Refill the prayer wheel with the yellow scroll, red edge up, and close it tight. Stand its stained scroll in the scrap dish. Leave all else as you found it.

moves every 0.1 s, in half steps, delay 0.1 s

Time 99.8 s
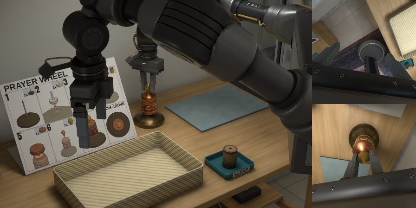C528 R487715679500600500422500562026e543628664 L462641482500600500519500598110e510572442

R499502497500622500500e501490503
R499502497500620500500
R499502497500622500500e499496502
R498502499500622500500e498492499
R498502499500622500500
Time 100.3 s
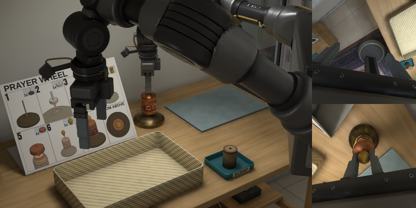C528 R487715679500600500512500599026e543629664 L463642482500600500519500598110e510573443

R498502499500622500500e500506500
R498502499500600500500
R498502499500556500500
hold
hold
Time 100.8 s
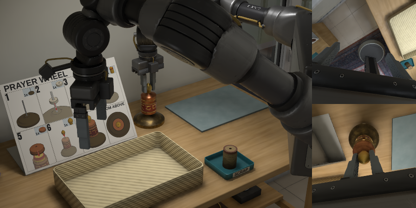C528 R487715679500600500582500557026e543630664 L463642482500600500519500598110e510573443

hold
R498502499500498500514
R500502500500498500510
hold
R500502500
hold
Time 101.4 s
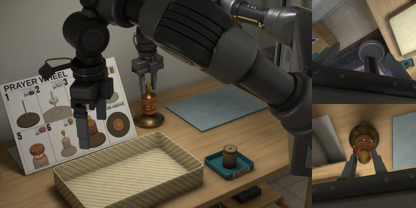C528 R487715679500600500583500556036e543630664 L462642482500600500519500598110e510573443

hold
R500502500500476500500
R500502500500432500500
R500502500500396500500
R500502500500382500500e499472497
R500502500500380500500
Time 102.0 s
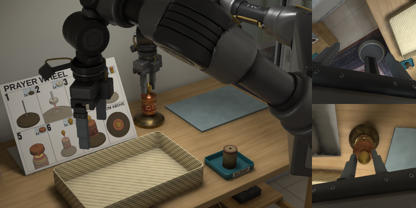C528 R487715679500600500556500583036e543629664 L462642482500600500519500598110e510573443

R500500500500380500500
R500502500500378500500
R500502500500378500500
R501502498500378500500e502490501
R500500500500378500500
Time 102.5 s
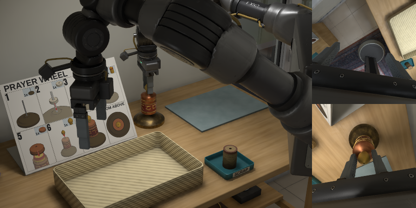C528 R487715679500600500458500591036e542624663 L462642482500600500519500598110e510573442

R502502501500378500500e502496501
R500502500500378500500e500498500
R500502500500380500500e503500503
R500502500500380500500
R500502500500380500500e499494497
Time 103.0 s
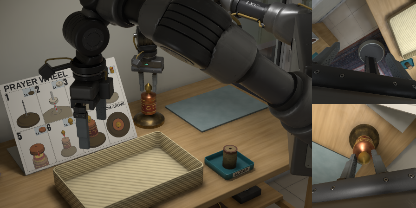C528 R487715679500600500401500512036e542624663 L462642482500600500519500598110e510573443

R500500500500378500500e499498497
R500502500500378500500
R502504501500378500500e503498503
R500502500500378500500e504498506
R500502500500378500500
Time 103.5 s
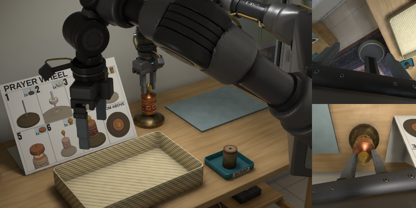C528 R487715679500600500438500422036e542624663 L462642482500600500519500598110e510573443

R500502500500378500500e502492501
R498500499500378500500e503496503
R500502500500378500500e503502503
R500502500500378500500
R500502500498378499500e501494503
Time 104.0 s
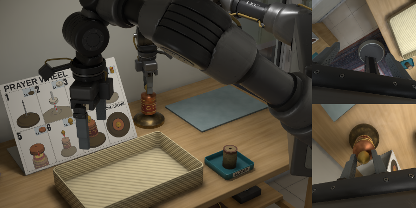C528 R487715679500600501535501406036e543624663 L462642482500600500519500598110e510573443

R500502500498378499500
R500502500500404500500
R500500500500446500500
hold
R500502500
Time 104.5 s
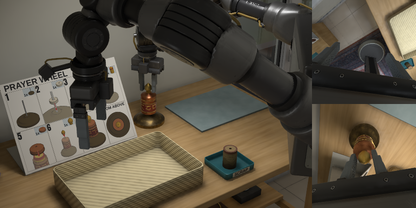C528 R487715679500600500593500464036e542623663 L462642482500600500519500598110e510573442

hold
hold
hold
R500502500500500500464
hold
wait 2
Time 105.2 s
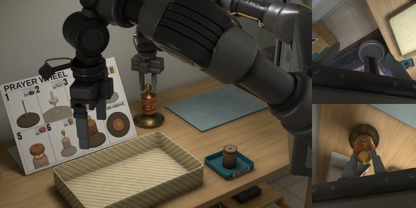C528 R487715679500600500594500465026e542623663 L462642482500600500519500598110e510573442

R500502500
hold
R500502500500524500500
R500502500502568501500
R500502500502606501500
R500502500500620500500
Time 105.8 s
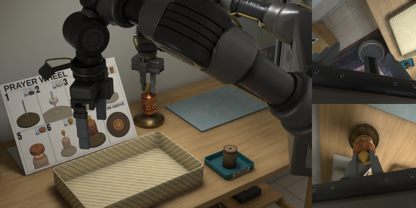C528 R487715679500600500586500449026e542624663 L462642482500600500519500598110e510573442

R500502500500620500500
R500502500500622500500
R501502498500622500500
R501502498500622500500e502500505
R501502498500622500500e501492503
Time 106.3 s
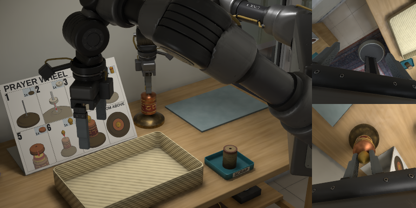C528 R487715679500600500501500400026e543629664 L462642482500600500519500598110e510573442

R501502498500622500500
R501502498500622500500e502494501
R501502498500624500500
R501502498501622498500e496492500
R501502498501622498500
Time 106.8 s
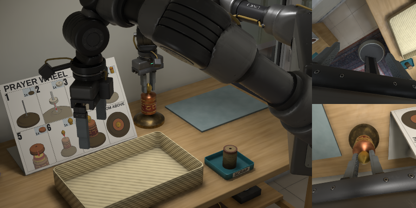C528 R487715679500600500415500447026e543629664 L462642482500600500519500598110e510573442

R501502498501622498500e496492499
R501502498501622498500
R501502498501622498500e496492499
R501502498500622500500e499492497
R501502498500624500500 Le503494503
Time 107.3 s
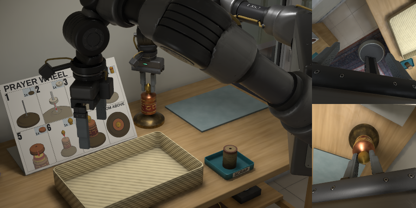C528 R487715679500600500411500545026e543629664 L463642482500600500519500598110e510573442

R499502497500624500500e501492498
R499502497500622500500
R499502497500622500500e499490502
R499502497500624500500e501496498
R498502499500622500500e498492499
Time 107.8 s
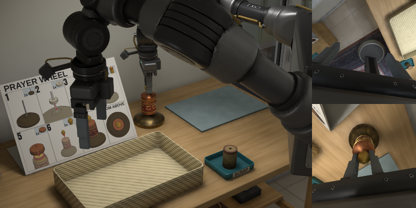C528 R487715679500600500493500600026e543629664 L463642482500600500519500598110e510573443

R498502499500622500500e498496499
R498502499500622500500
R498502499500598500500
R498502499500554500500
R500502500500518500500
